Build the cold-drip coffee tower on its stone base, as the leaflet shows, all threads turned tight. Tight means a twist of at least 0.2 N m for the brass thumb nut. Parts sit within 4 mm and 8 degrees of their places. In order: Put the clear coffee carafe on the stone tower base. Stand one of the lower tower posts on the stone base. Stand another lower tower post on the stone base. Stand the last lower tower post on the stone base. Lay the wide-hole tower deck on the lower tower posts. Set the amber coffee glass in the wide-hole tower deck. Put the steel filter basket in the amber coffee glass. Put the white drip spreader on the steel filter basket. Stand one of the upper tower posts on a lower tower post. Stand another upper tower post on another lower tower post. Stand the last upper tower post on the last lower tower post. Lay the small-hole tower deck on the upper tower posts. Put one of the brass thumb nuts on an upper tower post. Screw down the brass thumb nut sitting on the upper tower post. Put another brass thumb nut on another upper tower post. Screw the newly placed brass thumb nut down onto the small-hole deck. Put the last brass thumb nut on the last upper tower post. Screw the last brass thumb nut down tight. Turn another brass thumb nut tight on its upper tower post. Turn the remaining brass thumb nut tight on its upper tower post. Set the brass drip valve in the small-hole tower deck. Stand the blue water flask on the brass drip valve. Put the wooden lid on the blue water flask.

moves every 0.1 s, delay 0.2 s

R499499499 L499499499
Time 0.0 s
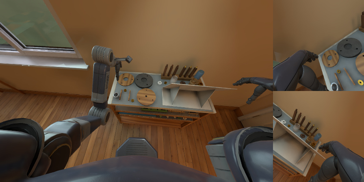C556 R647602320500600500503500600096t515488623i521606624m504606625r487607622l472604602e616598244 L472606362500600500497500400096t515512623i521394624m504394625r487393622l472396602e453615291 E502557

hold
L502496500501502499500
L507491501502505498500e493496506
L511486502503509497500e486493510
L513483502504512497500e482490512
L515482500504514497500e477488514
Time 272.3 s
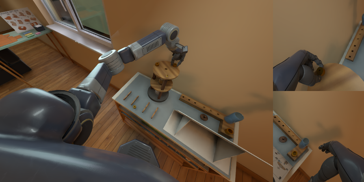C555 R669602261500600500539500592096t515488623i521606624m504606625r487607622l472604602e612598202 L566596377500600500409500458004t502467624i528441626m506455569r490458562l478459556e473564338 E523555

Lt497503500i503497500
Lt503506500i498494500
Lt510508500i490492500
Lt515507500i486493500
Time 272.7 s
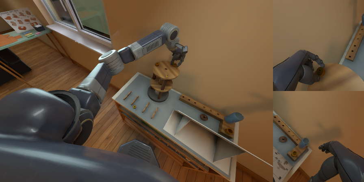C555 R669602261500600500539500592096t515488623i521606624m504606625r487607622l472604602e612598202 L566596377500600500409500458007t498469624i531439626m506455569r490458562l478459556e473564338 E523555

Lt513504499i487497499
Lt508498499i493503499
Lt503491498i498509498
Lt502487498i501513498
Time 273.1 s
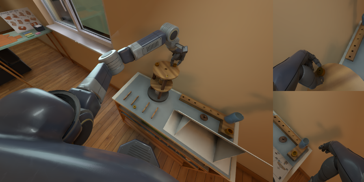C555 R669602261500600500539500592096t515488623i521606624m504606625r487607622l472604602e612598202 L566596377500600500409500458017t514476624i516432626m506455569r490458562l478459556e473564338 E523555

Lt499489498i502512498
Lt498490498
Lt497489498i503511497
Lt496488498i504511497
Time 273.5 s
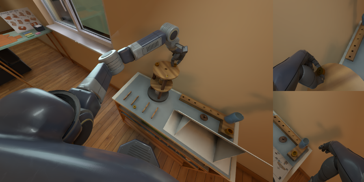C555 R669602261500600500539500592096t515488623i521606624m504606625r487607622l472604602e612598202 L566596377500600500409500458012t515472624i516436626m506456569r490458562l478459556e473564338 E523555

Lt496488498i505512497
Lt496486498i505512497
Lt497486498i504513497
Lt498485498i502513497
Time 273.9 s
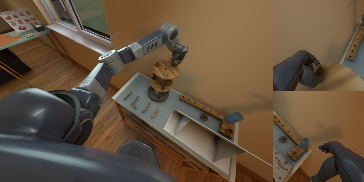C555 R669602261500600500539500592096t515488623i521606624m504606625r487607622l472604602e612598202 L566596377500600500409500458010t508471624i522437626m506455569r490458562l478459556e473564338 E523555

Li500513497
Lt497498500i503502500
Lt496501500i504499500
Lt496502500i503497500
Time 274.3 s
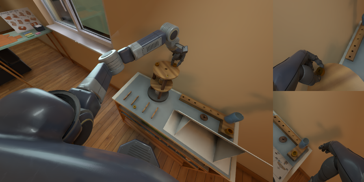C555 R669602261500600500539500592096t515488623i521606624m504606625r487607622l472604602e612598202 L566596377500600500409500458003t502466624i528441626m506455569r490458562l478459556e473564338 E523555

Lt500504500i500495500
L499500499t507507500i493493500
Lt513508500i487493500
Lt515506500i486495500
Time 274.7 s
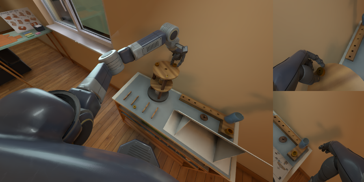C555 R669602261500600500539500592096t515488623i521606624m504606625r487607622l472604602e612598202 L566596377500600500409500458008t499470624i530438626m506455569r490458562l478459556e473564338 E523555

Lt510501499i491500499
Lt505494498i496507498
Lt502488498i500512498
Lt499488498i502512498
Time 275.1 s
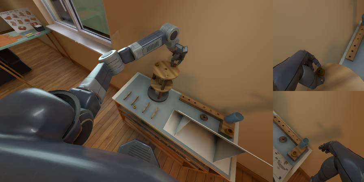C555 R669602261500600500539500592096t515488623i521606624m504606625r487607622l472604602e612598202 L567596377500600500409500458015t515474624i516434625m506456569r490458562l478459556e473564338 E523555

hold
Lt498489498i503511497
Lt497488498i503511497
Lt496487498i504512497
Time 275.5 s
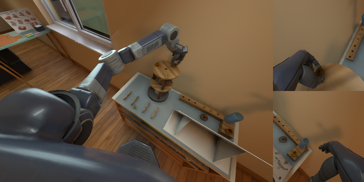C555 R669602261500600500539500592096t515488623i521606624m504606625r487607622l472604602e612598202 L567596377500600500409500458012t514473624i516436626m506456569r490458562l478459556e473564338 E523555

Lt496486498i504512497
Lt497486498i504513497
Lt499486498i503513497
Lt500486498i501513497
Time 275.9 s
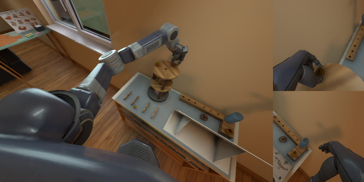C555 R669602261500600500539500592096t515488623i521606624m504606625r487607622l472604602e612598202 L567596377500600500409500458009t507470624i522438626m506455569r490458562l478459556e473564338 E523555

Lt497497500i503503500
Lt496500500i503500500
Lt496502500i504497500
Lt498503499i502496499
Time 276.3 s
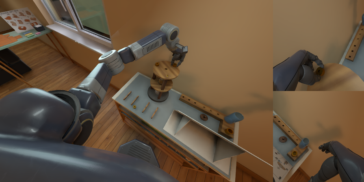C555 R669602261500600500539500592096t515488623i521606624m504606625r487607622l472604602e612598202 L567596377500600500409500458004t501467624i528441626m506455569r490458562l478459556e473564338 E523555

Lt504506500i496493500
Lt512508500i490492500
Lt515507500i486494500
Lt512503500i489498500
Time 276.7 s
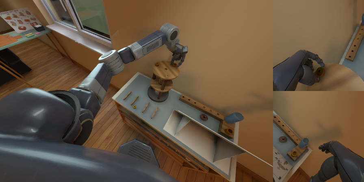C555 R669602261500600500539500592096t515488623i521606624m504606625r487607622l472604602e612598202 L567596377500600500409500458011t501471624i528436626m506455569r490458562l478459556e473564338 E523555

Lt507496499i494505499
Lt503490498i499511498
Lt502487498i501513498
Lt498489498i501511498
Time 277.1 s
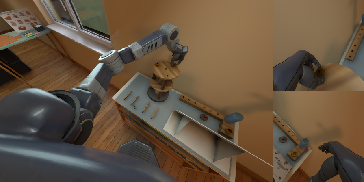C555 R669602261500600500539500592096t515488623i521606624m504606625r487607622l472604602e612598202 L566596377500600500409500458013t515473624i516435625m506456569r490458562l478459556e473564338 E523555

Li502510497
Lt496489498i503511497
Li504511497
Lt496488498i505511497
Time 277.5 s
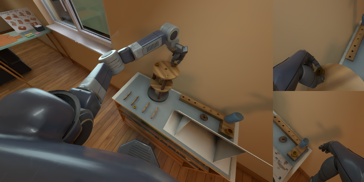C555 R669602261500600500539500592096t515488623i521606624m504606625r487607622l472604602e612598202 L567596377500600500409500458011t514472624i516437626m506455569r490458562l478459556e473564338 E523555

Lt497487498i505512497
Lt497486498i504512497
Lt499486498i502513497
hold
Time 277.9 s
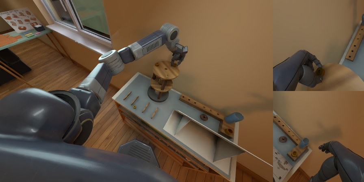C555 R669602261500600500539500592096t515488623i521606624m504606625r487607622l472604602e612598202 L567596377500600500409500458008t507470624i524439626m506455569r490458562l478459556e473564338 E523555

Lt497499500i503501500
Lt495502500i504498500
Lt496503500i504497500
Lt501505500i499494500
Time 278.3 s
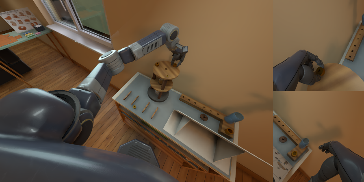C555 R669602261500600500539500592096t515488623i521606624m504606625r487607622l472604602e612598202 L567596377500600500409500458004t501467624i529442626m506455569r490458562l478459556e473564338 E523555

Lt509507500i492492500
Lt514508500i486493500
Lt514506500i487495500
Lt509499499i492502499
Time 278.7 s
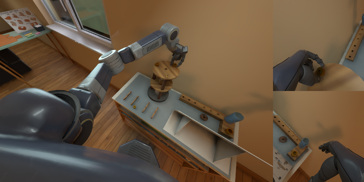C555 R669602261500600500539500592096t515488623i521606624m504606625r487607622l472604602e612598202 L567596377500600500409500458013t504473624i526434626m506455569r490458562l478459556e473564338 E523555

Lt504492498i497508498
Lt501487498i500513498
Lt498489498i501512498
hold
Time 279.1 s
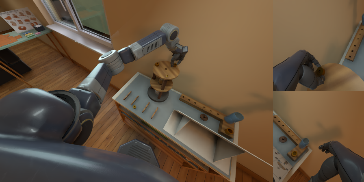C555 R669602261500600500539500592096t515488623i521606624m504606625r487607622l472604602e612598202 L567596377500600500409500458012t515473623i516435625m506456569r490458562l478459556e473564338 E523555

Lt497490498i503510497
L498500500t497489498i504511497
Lt496488498i505511497
Lt496487498i505511497
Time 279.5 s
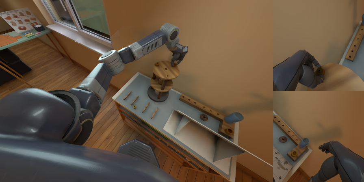C555 R669602261500600500539500592096t515488623i521606624m504606625r487607622l472604602e612598202 L567596377500600500409500458011t513472624i517437626m506456569r490458562l478459556e473564338 E523555

Lt497486498i504512497
Lt498486498i502513497
Li501513497
Lt496497500i503503500
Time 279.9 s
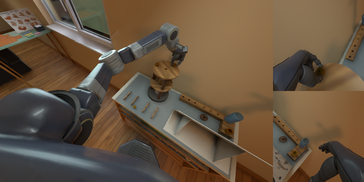C555 R669602261500600500539500592096t515488623i521606624m504606625r487607622l472604602e612598202 L566596377500600500409500458007t506469624i525439626m506455569r490458562l478459556e473564338 E523555

Lt496500500i504500500
Lt495502500i504497500
Lt499504500i501495500
Lt506507500i495493500
